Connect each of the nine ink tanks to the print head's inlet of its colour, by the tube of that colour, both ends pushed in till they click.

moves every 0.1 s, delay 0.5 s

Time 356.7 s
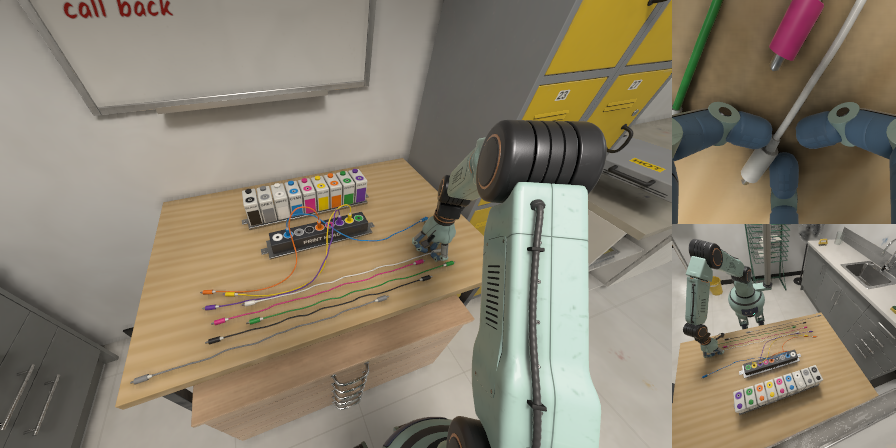C544 R573660381500600500470500595016t500485633i515508633m486508632e556540317

hold
Rt500505498i496497498
Rt500504499i498498499m501497500
Rt500502500i500499501m499499502
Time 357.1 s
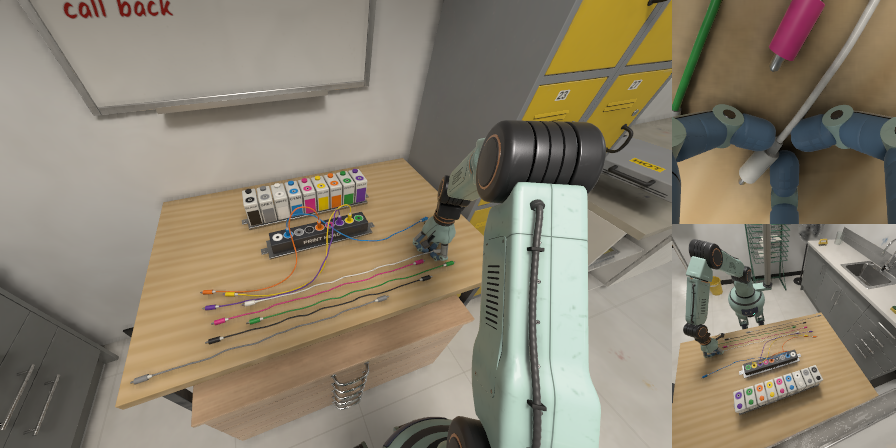C544 R573660381500600500470500595012t500486632i511506631m488508632e556540317

Ri501499501m498499502
hold
Rt500499500i503500501m496500502
Rt500494500i508503501m492503502
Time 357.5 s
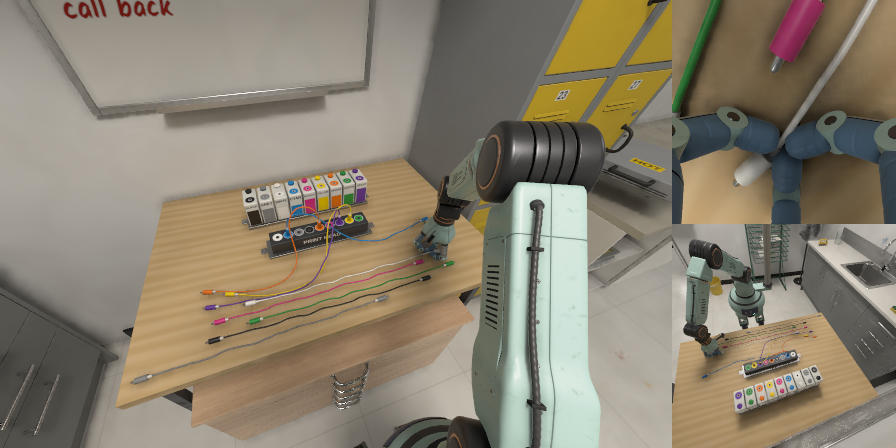C544 R573660381500600500470500595004t500488631i507506630m493506629e556540317

Rt500491501i510504502m489504503
Rt500492501i510504502m490504502
Rt500494501i506503501m492503501
Rt500496501i504502501m494503501
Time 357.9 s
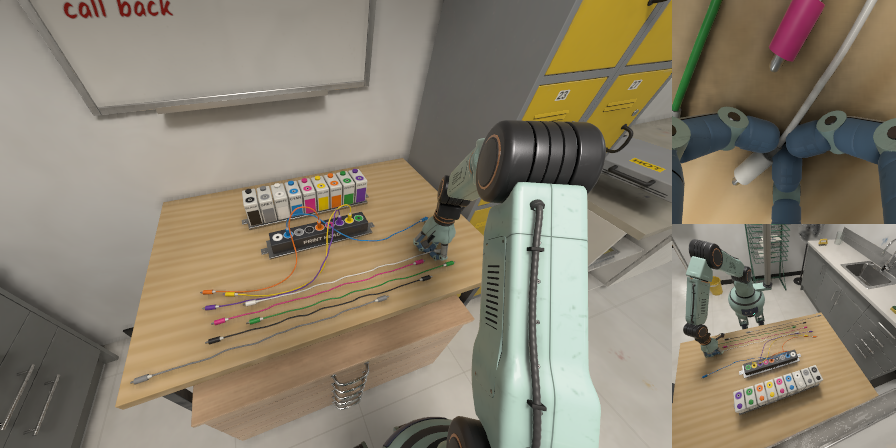C544 R573660381500600500470500595005t500488632i507506631m493506630e556540317

Rt500497501
R500501500500501500500i502501501
R500501501500505500500i502501501
R501501501500509499500
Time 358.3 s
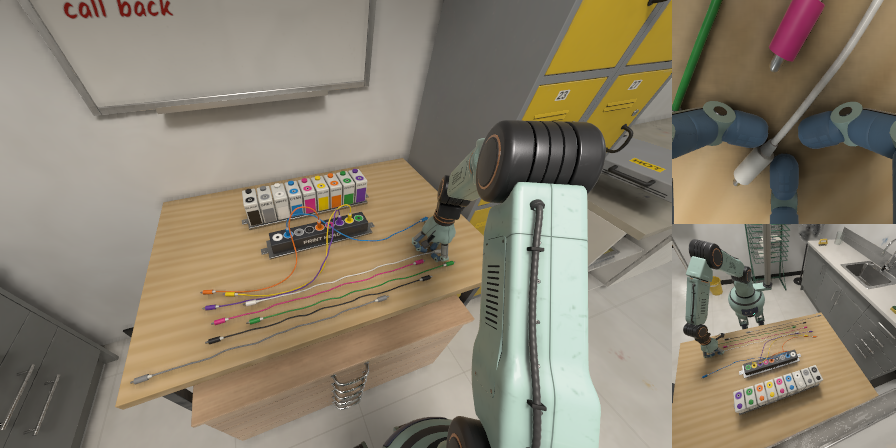C544 R573660381500600500470500595023t500480632i517510632m484509632e556540317

R501501502500511499500i500501500
R501501502500511500500t500503499i496498499m503498499
R501501502500509500500t500506498i493497497m507496497
R501500501500506500500t500507497i492496496m507496496
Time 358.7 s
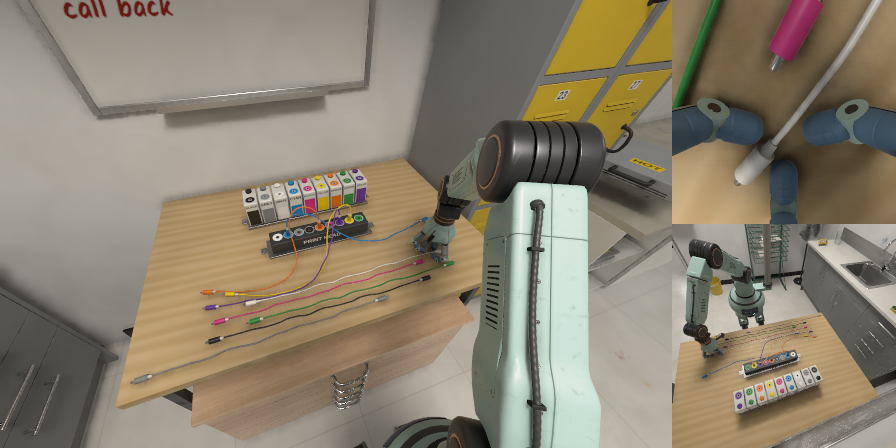C544 R573660381500600500471500596029t500477632i519511632m480511632e556540317

R500500501500503500500m506497497
Rt500503499i496498498m504498498
R500500500t500501503i500500504m500500504
Rt500501503i500500504m500500504
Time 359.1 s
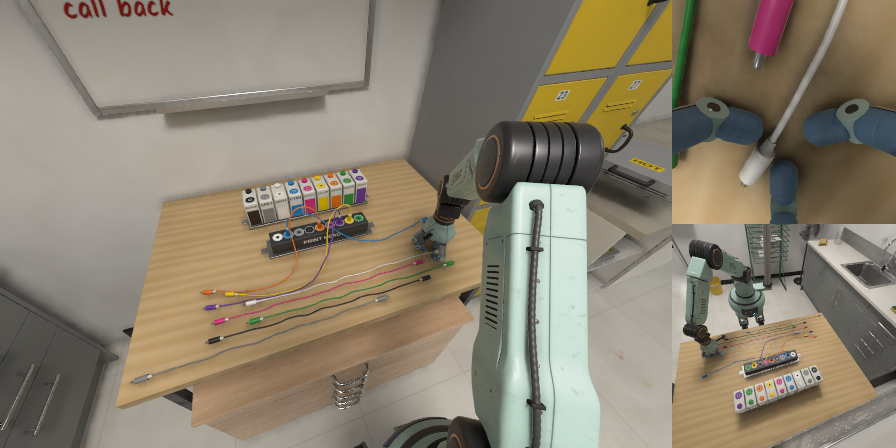C544 R573660381500600500486500599027t500478632i518510632m481511632e556540318

Rt500497502i499499503m501499503
Ri497498501m499500501
Ri496497500
Ri496497500m498501500
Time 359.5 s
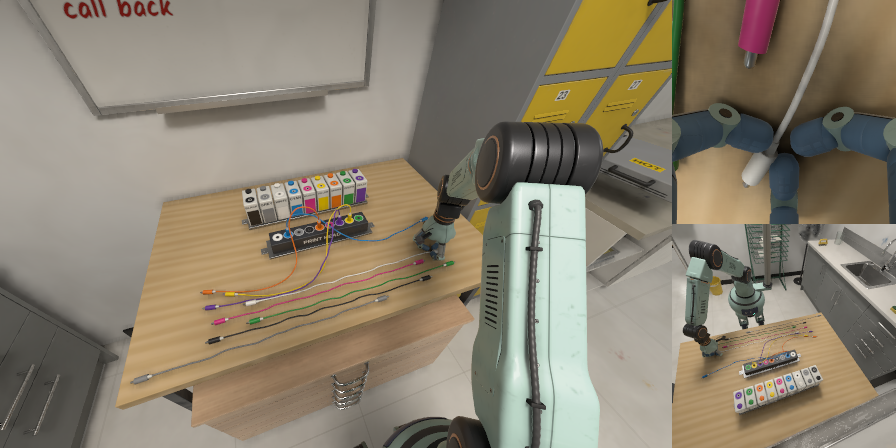C544 R573660382500600500490500600013t500484630i511507629m488507629e556541318

Ri496497500
Ri496498500
Rt500503499i499500499m503499499
Rt500505498i497499497m506497497
